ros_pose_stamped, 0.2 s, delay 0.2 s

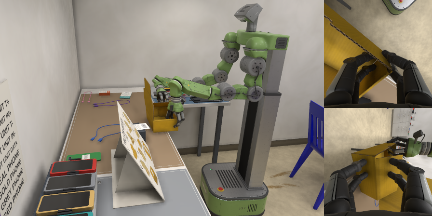R 576 18 880, -11 88 -45, -5 45 89, 51, tips 18 -33 145, 18 33 146, -18 32 146, -18 -34 146. L 532 233 839, 0 0 -100, -73 68 0, 3, tips 20 15 145, 18 -4 139, -18 -11 144, -18 13 144. Base. Camera 745 1593 1464, -9 -93 -35, -100 9 3
right_pose: {position: {x: 0.5764, y: 0.0182, z: 0.8799}, orientation: {x: 0.052, y: -0.851, z: -0.522, w: 0.032}}
right_gripper: {position: 0.0506}
right_thumb: {thumb_x: 0.0184, thumb_y: -0.0331, thumb_z: 0.1455}
right_index: {index_x: 0.0184, index_y: 0.0334, index_z: 0.1459}
right_middle: {middle_x: -0.0184, middle_y: 0.0316, middle_z: 0.1456}
right_ring: {ring_x: -0.0184, ring_y: -0.0340, ring_z: 0.1457}
left_pose: {position: {x: 0.5318, y: 0.2326, z: 0.8386}, orientation: {x: 0.401, y: -0.916, z: 0.002, w: 0.000}}
left_gripper: {position: 0.0034}
left_thumb: {thumb_x: 0.0197, thumb_y: 0.0150, thumb_z: 0.1449}
left_index: {index_x: 0.0184, index_y: -0.0043, index_z: 0.1393}
left_middle: {middle_x: -0.0184, middle_y: -0.0108, middle_z: 0.1441}
left_ring: {ring_x: -0.0184, ring_y: 0.0134, ring_z: 0.1445}
base: {forward: 0.0000, left: 0.0000, turn_left: 0.000}

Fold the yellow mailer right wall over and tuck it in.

right_pose: {position: {x: 0.5789, y: 0.0301, z: 0.8723}, orientation: {x: 0.062, y: -0.918, z: -0.392, w: 0.027}}
right_gripper: {position: 0.0378}
right_thumb: {thumb_x: 0.0183, thumb_y: -0.0277, thumb_z: 0.1452}
right_index: {index_x: 0.0184, index_y: 0.0263, index_z: 0.1456}
right_middle: {middle_x: -0.0184, middle_y: 0.0243, middle_z: 0.1450}
right_ring: {ring_x: -0.0184, ring_y: -0.0243, ring_z: 0.1452}
left_pose: {position: {x: 0.5321, y: 0.2312, z: 0.8393}, orientation: {x: 0.400, y: -0.917, z: 0.003, w: 0.001}}
left_gripper: {position: 0.0000}
left_thumb: {thumb_x: 0.0164, thumb_y: -0.0045, thumb_z: 0.1341}
left_index: {index_x: 0.0264, index_y: 0.0136, index_z: 0.1301}
left_middle: {middle_x: -0.0094, middle_y: 0.0122, middle_z: 0.1321}
left_ring: {ring_x: -0.0104, ring_y: -0.0139, ring_z: 0.1288}
base: {forward: 0.0001, left: 0.0001, turn_left: 0.000}
